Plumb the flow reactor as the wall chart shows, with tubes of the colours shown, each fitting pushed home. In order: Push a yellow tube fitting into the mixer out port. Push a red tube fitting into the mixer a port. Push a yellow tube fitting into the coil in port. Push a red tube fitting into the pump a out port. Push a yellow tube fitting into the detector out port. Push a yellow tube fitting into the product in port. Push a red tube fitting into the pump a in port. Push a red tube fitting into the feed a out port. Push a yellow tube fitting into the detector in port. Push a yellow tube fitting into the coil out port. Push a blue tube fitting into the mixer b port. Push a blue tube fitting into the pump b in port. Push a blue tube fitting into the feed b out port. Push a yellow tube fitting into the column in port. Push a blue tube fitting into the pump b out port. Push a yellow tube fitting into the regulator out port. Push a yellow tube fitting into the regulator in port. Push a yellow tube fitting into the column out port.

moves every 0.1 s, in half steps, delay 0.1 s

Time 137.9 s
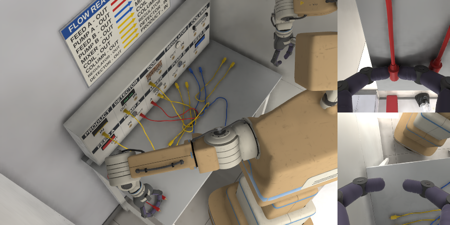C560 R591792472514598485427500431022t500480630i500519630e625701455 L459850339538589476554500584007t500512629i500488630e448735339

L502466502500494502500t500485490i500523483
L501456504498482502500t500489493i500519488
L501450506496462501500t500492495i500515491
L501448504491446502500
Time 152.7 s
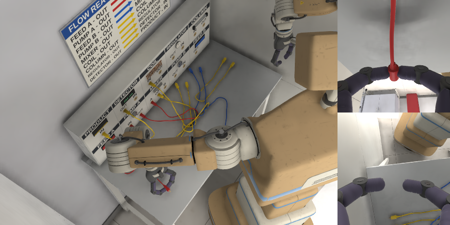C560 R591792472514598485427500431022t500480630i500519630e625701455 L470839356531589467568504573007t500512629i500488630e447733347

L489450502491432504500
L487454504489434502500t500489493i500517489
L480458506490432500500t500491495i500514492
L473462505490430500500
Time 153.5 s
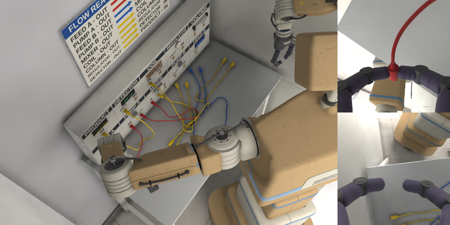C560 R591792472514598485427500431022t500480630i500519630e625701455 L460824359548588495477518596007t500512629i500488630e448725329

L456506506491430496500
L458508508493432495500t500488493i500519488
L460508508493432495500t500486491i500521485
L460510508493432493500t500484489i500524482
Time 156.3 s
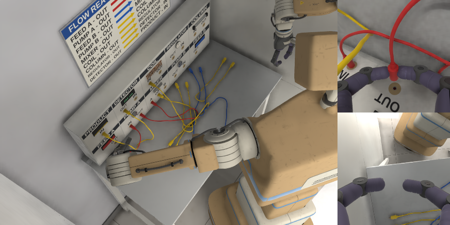C560 R591792472514598485427500431022t500480630i500519630e625701455 L423842404491577563447550431007t500512630i500488630e448738339

L480486508496506497500
L482488511496504497500
L486492511
L488496510
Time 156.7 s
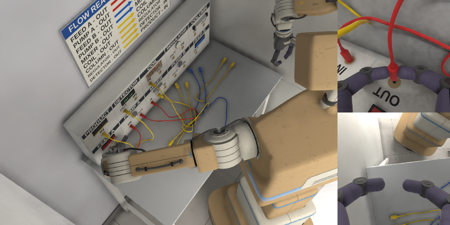C560 R591792472514598485427500431022t500480630i500519630e625701455 L419841406494578562447550432007t500512630i500488630e448738342

L488494510
hold
L495494503t500489493i500519488
Lt500486491i500522485
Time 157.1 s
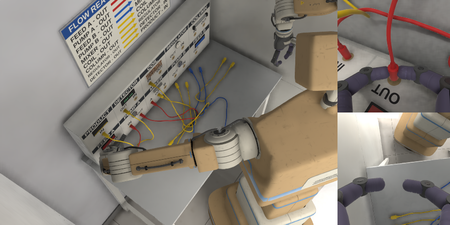C560 R591792472514598485427500431022t500480630i500519630e625701455 L418841407495579562447550432007t500512630i500488630e448739343

Lt500485490i500525482
L497494504t500482487i500528478
L495494505t500480486i500530475
L493494507
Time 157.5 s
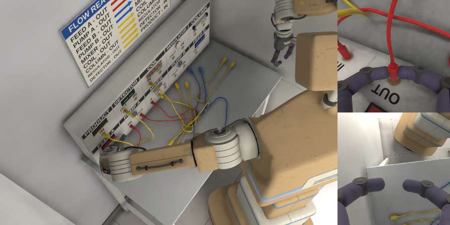C560 R591792472514598485427500431022t500480630i500519630e624701455 L418841407495579562447550432007t500512629i500488630e448739343

L490492508
L488492510
L486492511
L483490513
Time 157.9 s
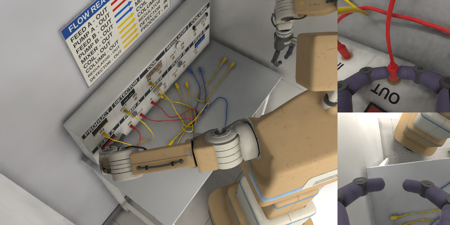C560 R591792471514598485427500431022t500480630i500519630e624702455 L417841408495579561447550432007t500511629i500488630e449740344

L483490513
L485490513
L486488511
hold
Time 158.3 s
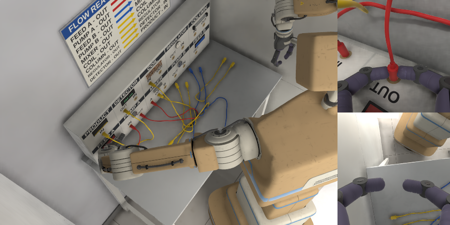C560 R591792471514598485427500431022t500480630i500519630e624702455 L416841408495579561447550432007t500511629i500488630e449740345

L488490508
L493492507
hold
hold
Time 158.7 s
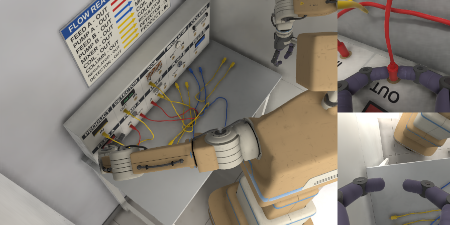C560 R591792472514598485427500431022t500480630i500519630e624702455 L416841408495579561447550432007t500511629i500488630e449740345

L493492507
hold
L493492505t500485489i500525483
L498492502t500494497i500510496
L502490498t500501500i500499500
L502484490t500503500i500497500
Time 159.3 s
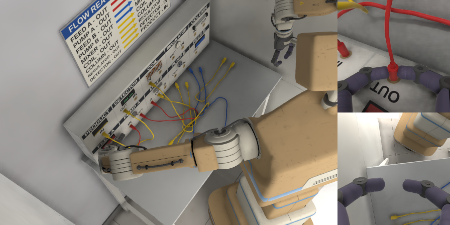C560 R591792472514598485427500431022t500480630i500519630e624702455 L416841408495579561447550432007t500512630i500488631e449740344

L502478482t500505500i500495500
L498474461t500507500i500494500
L492474439t500505500
L490476415i500498500
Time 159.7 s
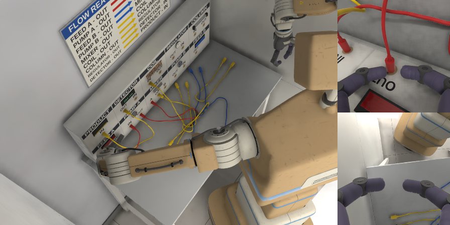C560 R591792472514598485427500431022t500480630i500519630e625701456 L415837401494579562447550432021t500519630i500482631e448735338

L499476400
L526472399500502500500
L555466415500504500500
L583460451498512502500
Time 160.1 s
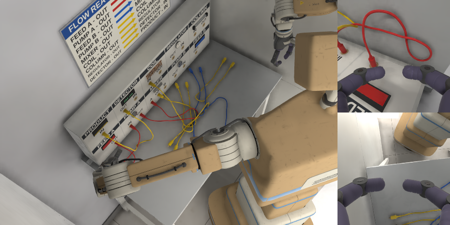C560 R591792472514598485427500431022t500480630i500519630e625701455 L417833384494579562446550432022t500520630i500481631e449730329

L599456493494520501500
L605454525492524500500e514466460
L602456542491526502500
L600458552491528502500
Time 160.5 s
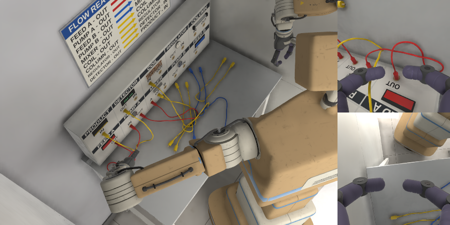C560 R591792472514598485427500431022t500480630i500519630e625702455 L439824385502581558436545438022t500520630i500481631e453718316

L597458554489530502500
L597456556489532504500
L599458554489532504500
L598460552489534506500
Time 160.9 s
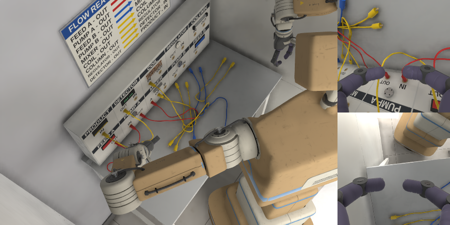C560 R591792472514598485427500431022t500480630i500519630e624701455 L459816395511586550423539450022t500520630i500481631e452718318

L595460553489536506500
L594458553488538508500
L595458553488540510500
L596460551487544512500
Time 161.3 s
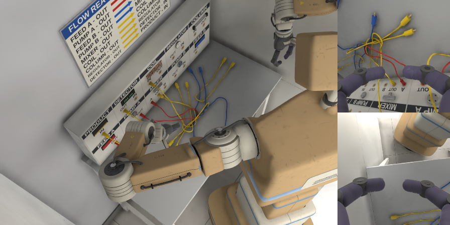C560 R591792472514598485427500431022t500480630i500519630e624701455 L478808406518590540410531470022t500520630i500481631e448724331

L594462551487546514500e486530634
L590462548489548516500
L587462546488550518500e516498658
L587464544488552518500e534474661
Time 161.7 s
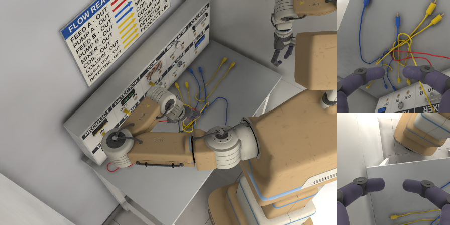C560 R591792472514598485427500431022t500480630i500519630e625701455 L496801416519595526402519500022t500520630i500481631e448728360

L583464543490554520500e549448654
L582466541491556523500e566428643
L578468538495556524500e576418623
L567474532496548520500e573428594
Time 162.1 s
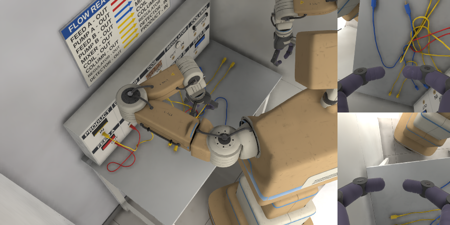C560 R591792472514598485427500431022t500480630i500519630e625701455 L510795424513598515406507532022t500520630i500481631e456719383

L552476525499538514500e563444563
L532486512498522508500
hold
hold
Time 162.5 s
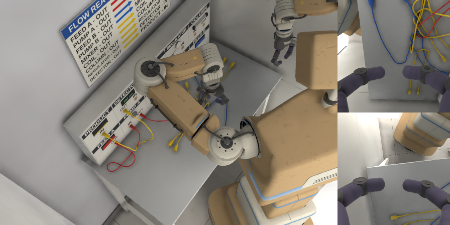C560 R591792472514598485427500431022t500480630i500519630e624701455 L518792429507599512415500553022t500520630i500481631e468707397

hold
hold
hold
B500501505
B500502514
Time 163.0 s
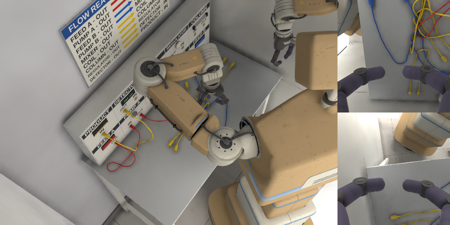C560 R591792472514598485427500431022t500480630i500519630e624701455 L518792429507599512415500553022t500520630i500481631e468707397

B500503526
B500504537
B500506547
B501508556
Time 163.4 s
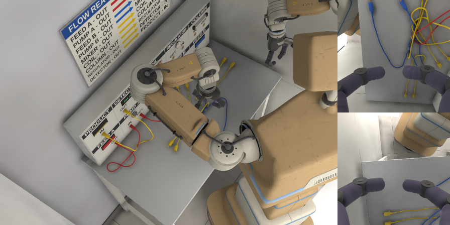C560 R581792471515598486433500426022t500480630i500519630e613701458 L512792422506599512411500545022t500520630i500481631e464707385

B501509564
B500509571
B500509576
B500510582
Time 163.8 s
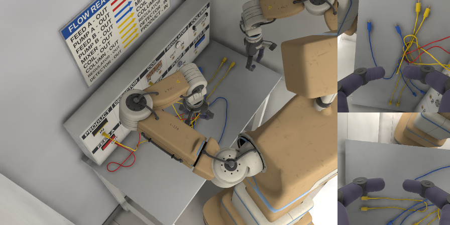C560 R561792468518598489446500416022t500480630i500519630e597701460 L500792409504599513405500531022t500520630i500481631e460707367

B500511583
B500511583
B500511583
B500511583
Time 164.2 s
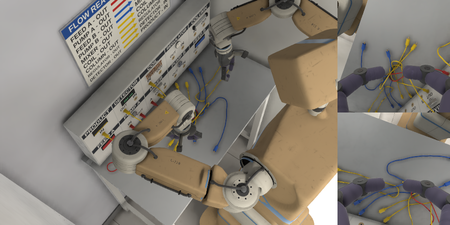C560 R530792455520598494470500405022t500480630i500519630e564701457 L487792382501599514400500505022t500520630i500481631e459707327

B500510580
B501509574
B501509568
B500508560
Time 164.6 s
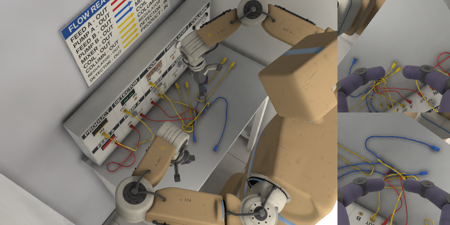C560 R509792441521598498489500401022t500480630i500519630e546701451 L482792361498599514401500485022t500520630i500481631e464707305

B500507551
B500505543
B500504532
B500503521
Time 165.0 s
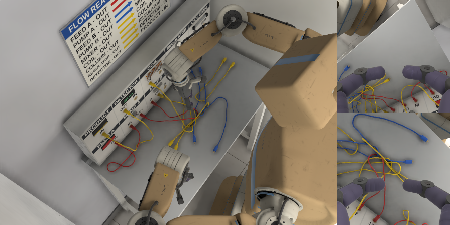C560 R495792426521598501506500400022t500480630i500519630e528701441 L481792343496599513405500469022t500520630i500481631e473707284

hold
hold
hold
hold
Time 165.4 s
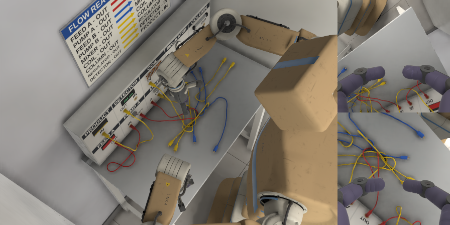C560 R493792424521598502508500400022t500480630i500519630e527701440 L481792340495599513406500466022t500520630i500481631e474707282

hold
hold
R497514495498490508500
R491534492499480516500
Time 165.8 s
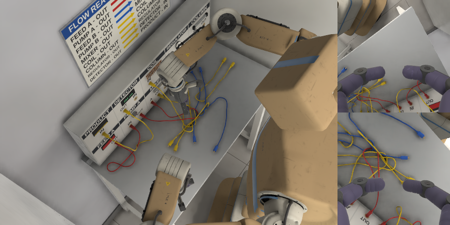C560 R493792424521598502508500400022t500480630i500519630e527701440 L481792340495599513406500467022t500520630i500481631e474707282

R486552487496472522500
R481566482493466527500
R476572479490462531500
R473574480490460533500
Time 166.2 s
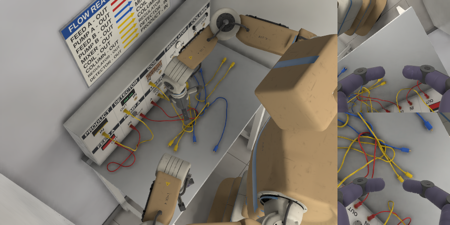C560 R489802421507600502526500403022t500480630i500519630e527706444 L481792340495599513406500467022t500520630i500481631e474707282

R475574481486460532500
R475574481484460531500
R475576483482460531500
R473576482480460531500
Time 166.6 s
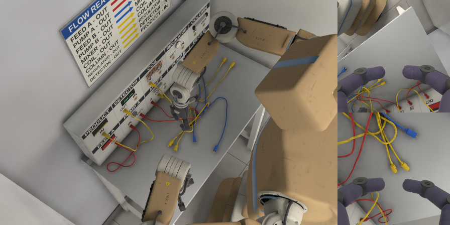C560 R483818417487599492552499415022t500480630i500519630e528716450 L481792340495599513406500467022t500520630i500481631e474707282

R472574484479460526500e519588528
R472572484477460524500e519598518
R476560487480470519500
R482544490487480516500
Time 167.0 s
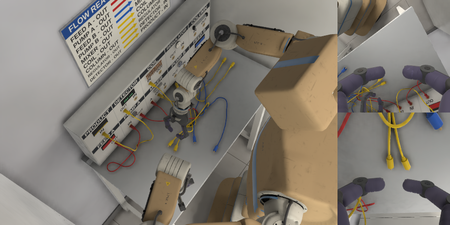C560 R476835412475592470576499435022t500480630i500519630e531736455 L481792340495599513406500467022t500520630i500481631e474707282

R491524494492488509500
R498508498
R502498500500500502500
hold
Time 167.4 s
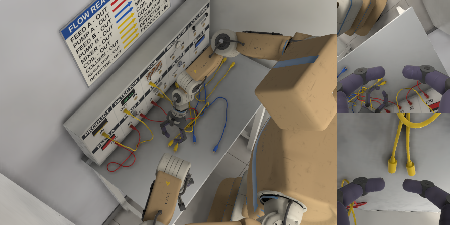C560 R473840411473589463580500441022t500480630i500519630e532740454 L481792340495599513406500467022t500520630i500481631e474707282

hold
hold
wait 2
R500496500
hold
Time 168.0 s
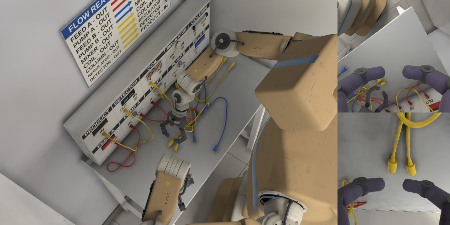C560 R473840411473589464580500440022t500480630i500519630e532740454 L481792340495599513406500467022t500520630i500481631e474707282

R502496498
hold
hold
R512516513500502500500t500501499i500497499
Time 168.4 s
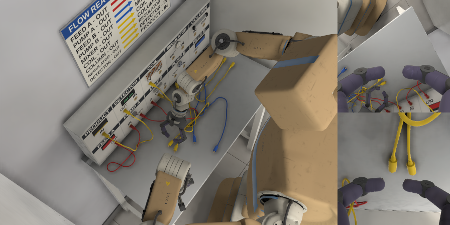C560 R473839411473589464580500440022t500480630i500519630e532740454 L481792340495599513406500467022t500520630i500481631e474707282

R518536522500504500500t500507496i500488494
R519544520t500503499i500495498e518544502
R510536510t500509496i500487494
R499522496t500498503i500505504
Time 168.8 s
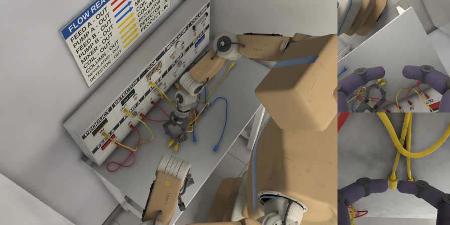C560 R476846414472589464579500439010t500485628i500512627e534744455 L481792340495599513406500467022t500520630i500481631e474707282

R489506482
R487496475t500495503
R486496477
R492496486
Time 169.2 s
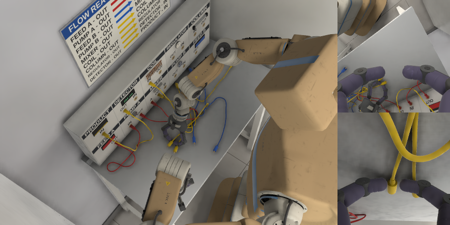C560 R473849411472589464579500439016t500483630i500516630e533748451 L481792340495599513406500467022t500520630i500481631e474707282

R499496494
Ri500501500
hold
Ri500501500
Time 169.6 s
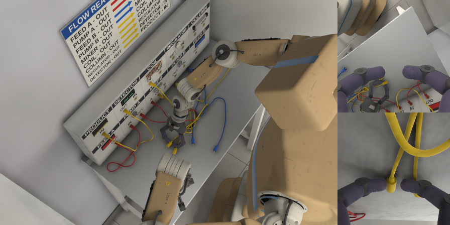C560 R472849410472589464579500439017t500483630i500517630e533748449 L481792340495599513406500467022t500520630i500481631e474707282

hold
R500498498500502500500
R494504497500506500500
R493506495500508500500
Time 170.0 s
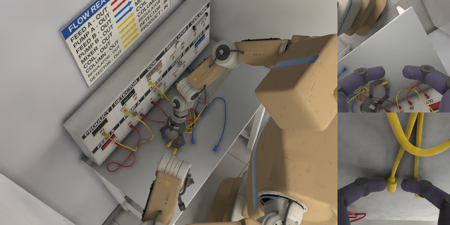C560 R471849409472589464578500438017t500483630i500517630e532749448 L481792340495599513406500467022t500520630i500481631e474707282

Ri500501501
R503500496500502500500
hold
hold
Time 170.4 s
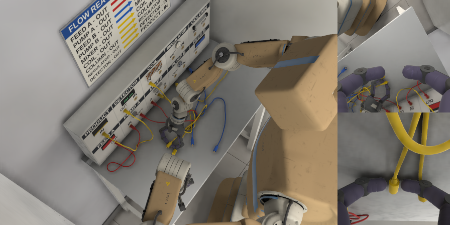C560 R471849409471589465577500436018t500483630i500517630e532750447 L481792340495599513406500467022t500520630i500481631e474707282

Rt500501500i500500501
Rt500505500i500496500
Ri500495500
Rt500504500i500495500
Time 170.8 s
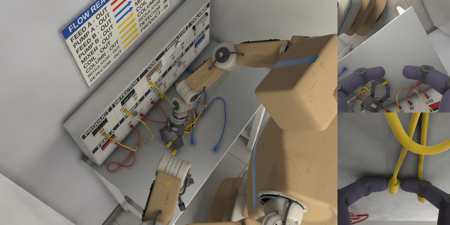C560 R471849409471589465577500436011t500486630i500514630e532750447 L481792340495599513406500467022t500520630i500481631e474707282

Rt500499500i500499500
Rt500507495i500488492
Rt500515490i500476483
Rt500520485i500471476
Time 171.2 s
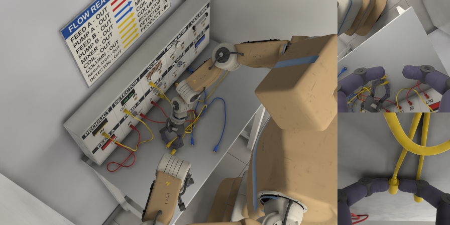C560 R471850409471589465577500436008t500487629i500512629e532750447 L481792340495599513406500467022t500520630i500481631e474707282

Rt500519486i500471478
Rt500520486
R502498500
Rt500520485i500470476
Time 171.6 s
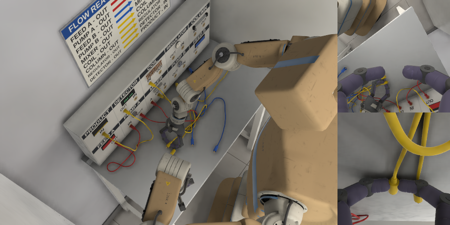C560 R471850409471589465577500436007t500488629i500512630e532750447 L481792340495599513406500467022t500520630i500481631e474707282

Rt500520485
hold
hold
R502490500
R502480502
